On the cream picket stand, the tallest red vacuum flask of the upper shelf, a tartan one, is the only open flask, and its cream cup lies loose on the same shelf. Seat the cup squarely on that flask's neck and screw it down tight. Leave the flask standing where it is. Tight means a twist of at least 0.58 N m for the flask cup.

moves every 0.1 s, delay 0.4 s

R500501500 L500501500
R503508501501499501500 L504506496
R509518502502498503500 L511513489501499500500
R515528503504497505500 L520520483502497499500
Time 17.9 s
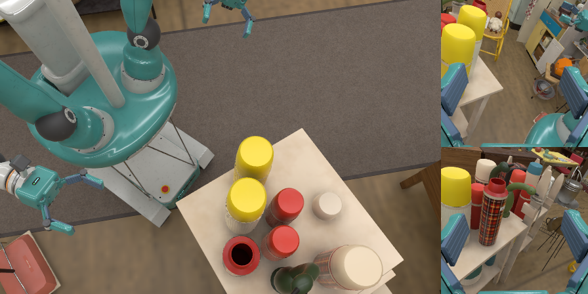C568 R433666286594507466469471410096e349642369 L501666398483509402407465513096e442640464

R518535504505496506500 L525524479502496498500
R519541506505496507500 L528527475502495497500
R521546507506496508500 L531530473503494496500
R523548508507495509500 L533532471504494496500
R523549508507494510500 L533534471504494496500
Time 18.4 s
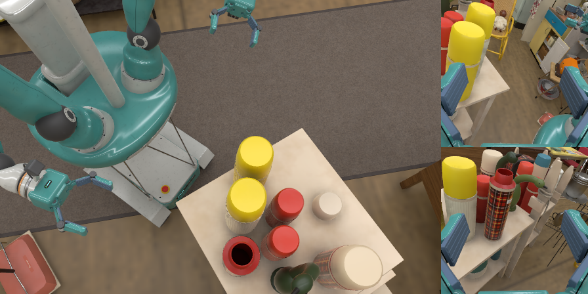C568 R437674287594513469473473407096e349642365 L507672393485511402406466510096e447641463

R522549509507495510500 L532535471504494497500
R521549510507495510500 L531535471505493497500
R520548512506495511500 L531536471505493497500
R519547512506495511500 L530536470505494497500
R516544513506496509500 L530536470505494497500
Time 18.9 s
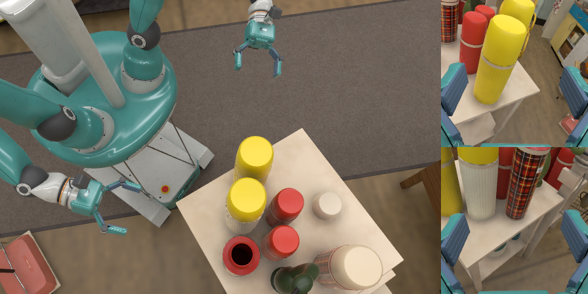C568 R449698291593531480486481403096e353641349 L523688378495517402404472500096e465645459

R513539512506496508500 L530535470506493497500
R510532511505497507500 L529535470506492497500
R507525509503498506500 L529534469505492496500
R504517507502499504500 L530534469505492496500
R502508504 L531534470505491495500
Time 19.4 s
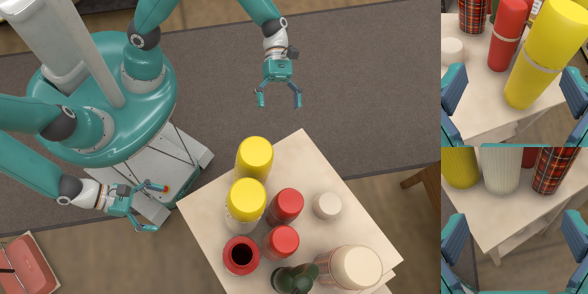C568 R459723298587549492496491401096e365642330 L539707362506526404403477487096e482652450

L530533470505491495500
L530534470506490495500
L529534470506490495500
L527534471507491495500
L525532473506492496500
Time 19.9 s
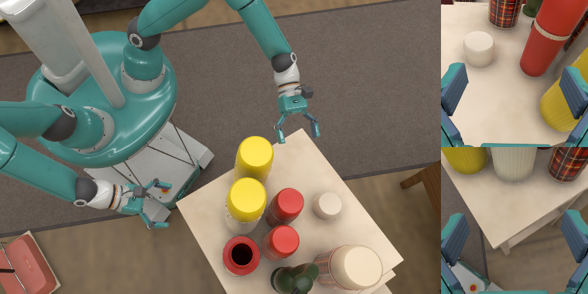C568 R462732301583555497499495400096e372644323 L555725345521534409405486472096e495663436

L521528475505494496500
L517522478504495497500
L513516481
L509509488501498499500
L505504495
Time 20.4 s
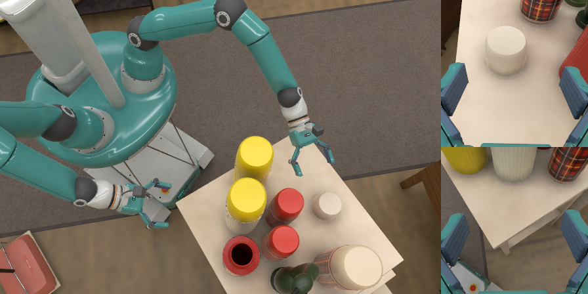C568 R462732301583555497499495400096e372644323 L569742330537542417409496458096e503677420

hold
hold
hold
hold
hold
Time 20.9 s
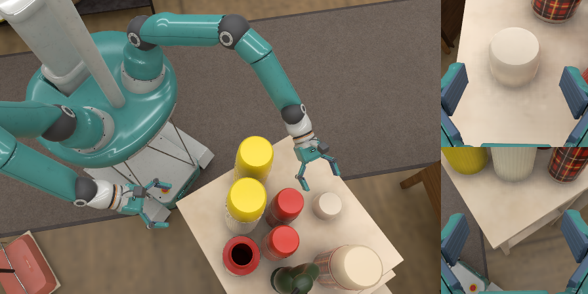C568 R462732301583555497499495400096e372644323 L574748323541544420411500455096e506686412

hold
R499501500 L503510492
L508520483
R500502500 L511526476
L513525475
L512523476
L511519479
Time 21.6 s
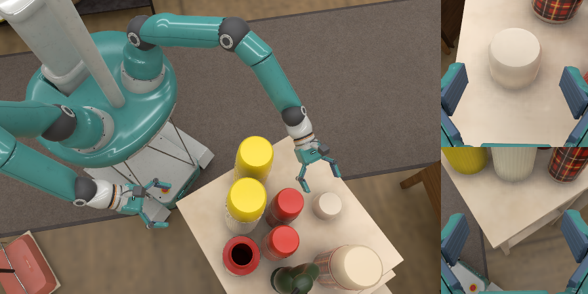C568 R461732301583555497499495400096e372644323 L575751321541544420411500455096e506688411

L509514483
L507510487
L504506493
hold
hold
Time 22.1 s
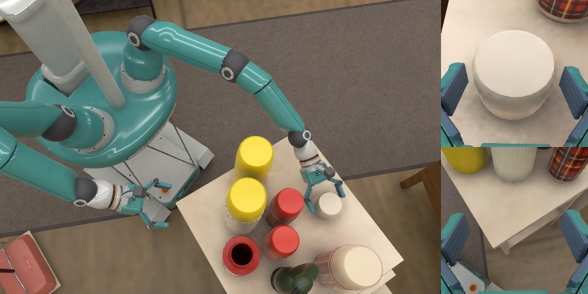C568 R462732301583555497499495400096e372644323 L581762309541544420411500455096e507708399

L500500500500500500471
hold
hold
L499500501
hold
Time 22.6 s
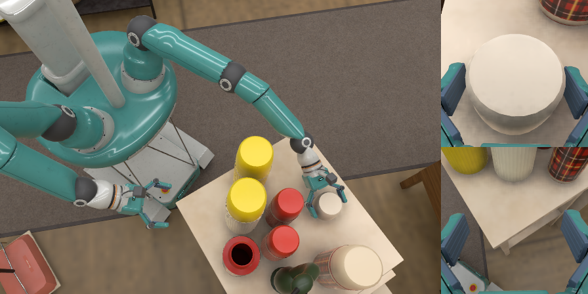C568 R462732301583555497499495400096e372644323 L583765306541544420411500455096e506717395

hold
L499499501
L498494504
L497487509
L495483513
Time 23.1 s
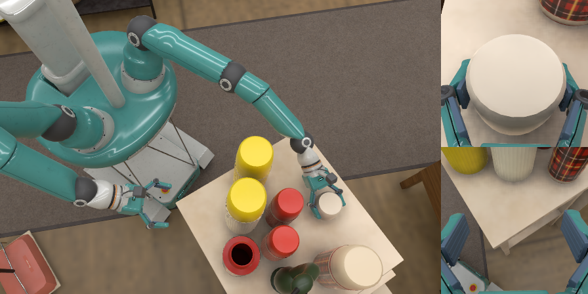C568 R462732301583555497499495400096e372644323 L583764306541544420411500455077e506717395

L494483513
L496489508
hold
hold
hold
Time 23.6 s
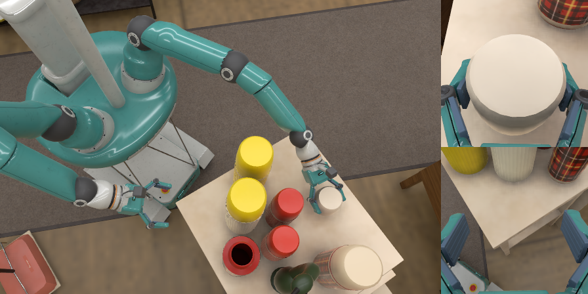C568 R462732301583555497499495400096e372644323 L581759310541544420411500454077e507709399

L490498512502503501500
L479495525504506503500
L473493536504507504500
L470495542505508504500
L468497545505508504500
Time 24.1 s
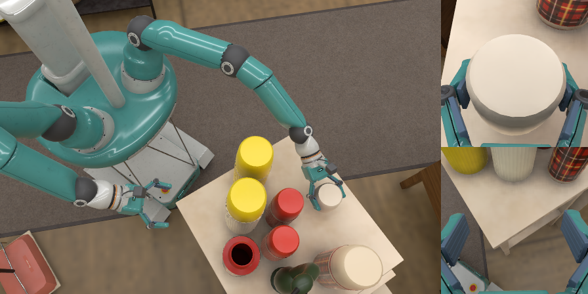C568 R462732301583555497499495400096e372644323 L581757311540544420411500455077e507704401

L466499546504508504500
L463500545503508503500
L460501543503507502500
L456502539503507502500
L453502534502508503500
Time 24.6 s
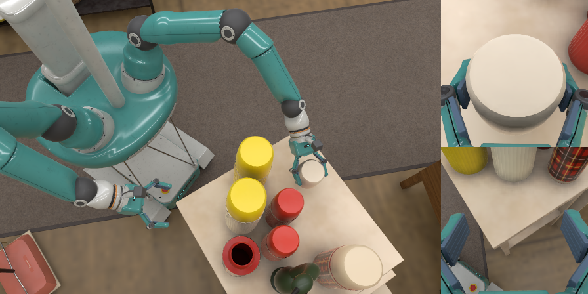C568 R462732301583555497499495400096e372644323 L566754331527553420406497466077e506685415

L450502529502508503500
L446503522502508503500
L443503515502509503500
L442502509501509503500
L442501502501509503500
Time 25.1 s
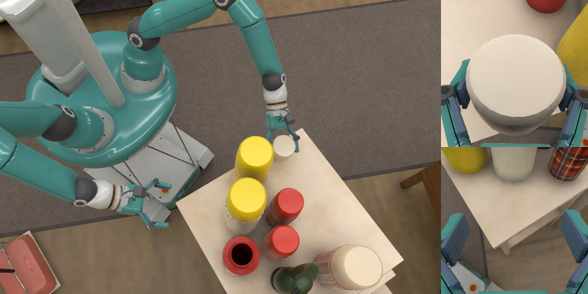C568 R462732301583555497499495400096e372644323 L544754351515557419403495478077e501670431

L442501496500510503500
L442501489500511503500
L445500483499511503500
L451500473498510502500
L456501465497509500500
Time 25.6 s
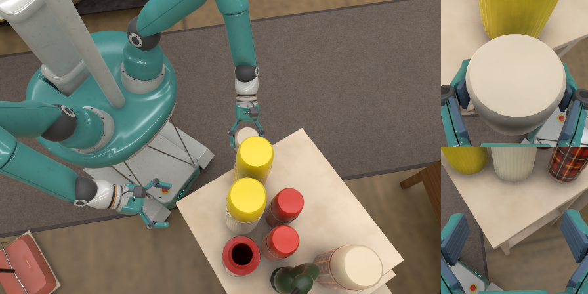C568 R462732301583555497499495400096e372644323 L515755356500559419401490492077e494661437

L465503457496508499500
L473503452495506498500
L481504448494504497500
L487506447493502496500
L492508449492500496500
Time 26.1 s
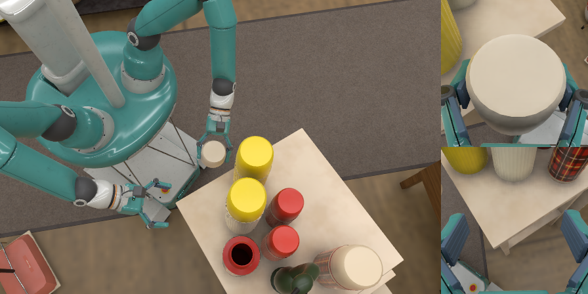C568 R462732301583555497499495400096e372644323 L489755343485557419401488511077e490659426

L495510454493499496500
L498512462494499497500
L500513470495499497500
L502514480
L502513489498499499500
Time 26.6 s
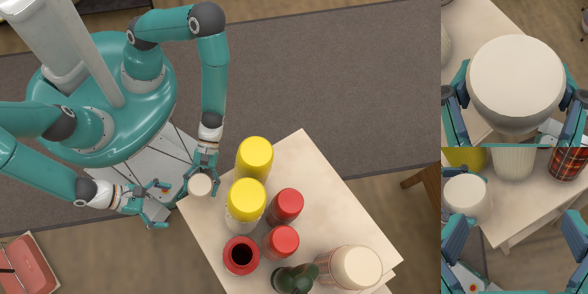C568 R462732301583555497499495400096e372644323 L481758316483548414402495517077e489667404

L501509496
L500504499500499500519
hold
L500501501500500500500
hold
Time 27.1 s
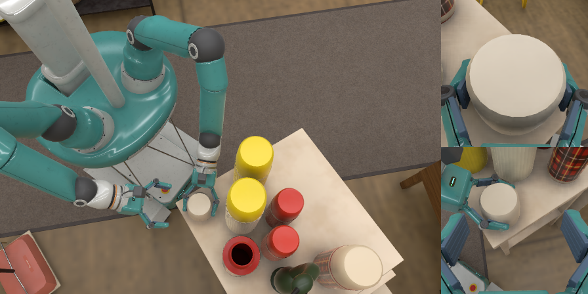C568 R462732301583555497499495400096e372644323 L481764304486544411401500516077e488677392

hold
hold
L500499502
L501490512
L502481524501500501500
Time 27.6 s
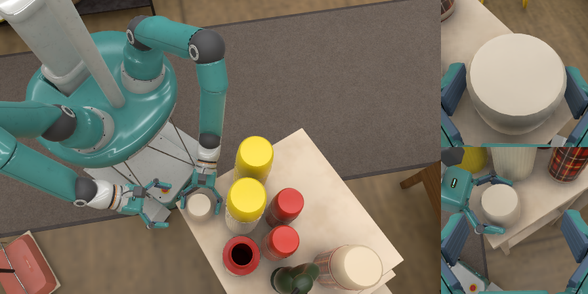C568 R462732301583555497499495400096e372644323 L481765304486544411401500515096e488677392

L501473534501499503500
L500470540501498506500
L499468543501497508500
L500466545501496509500
L502464545500495511500
R500502501 L505463543499494513500
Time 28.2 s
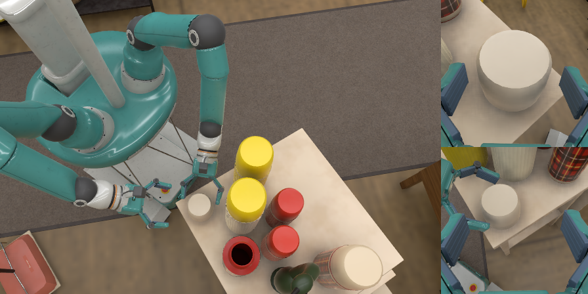C568 R462732301583555497499495400096e372644323 L481757313486544411401498515096e488670400

R504509503501499502500 L512461539498493513500
R508517505502499504500 L520460534496492513500
R509522508502499505500 L529460526494492512500
R508522511502499504500 L536460519494493511500
R506519511502499503500 L542461513494494510500
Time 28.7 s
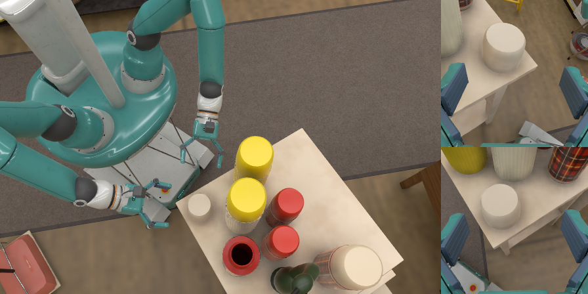C568 R462732301583555497500495400096e372644323 L482738336486542410402480506096e483654425

R505515509502499502500 L545464509494495509500
R503509505 L547467504494495507500
R501504502 L548468499494496507500
L547469493494497507500
L547471488494497507500
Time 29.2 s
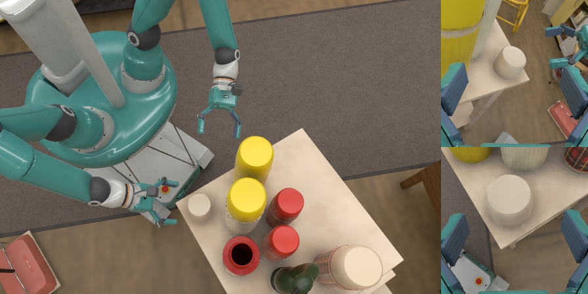C568 R466742305579561501502499400096e380647317 L498717349491531405408460496096e475647445

L547473482494497508500
L545474477494498508500
L542475471494499508500
L539476466493499508500
L537477463493498508500
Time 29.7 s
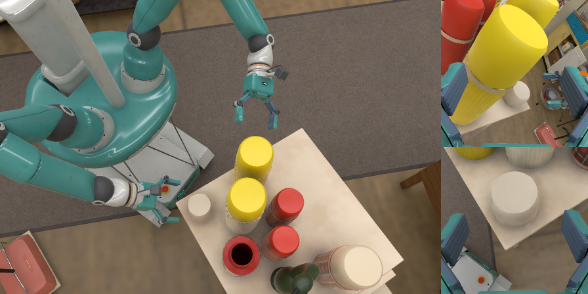C568 R466744307579562502502500400096e382648315 L523700347494520402415448495096e481651444

L535477463493498508500
L532478468493498506500
L528481474494498504500
L516488485496498502500
hold
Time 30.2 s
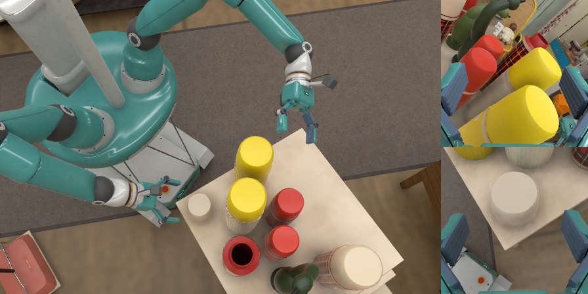C568 R467744307579562502502500400096e382648316 L546686332493508401423436500096e494662430

L500499500
hold
hold
hold
hold
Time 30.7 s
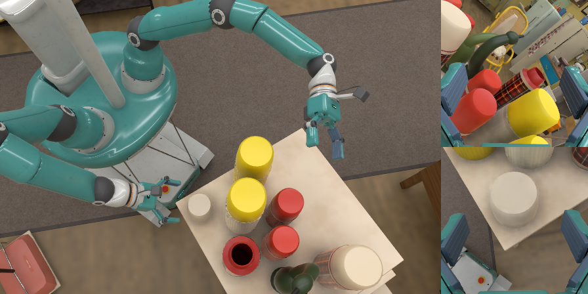C568 R467744306579562502502500400096e382648316 L558679321495501400428431503096e500673419

hold
L498501501
hold
hold
hold
R508512501
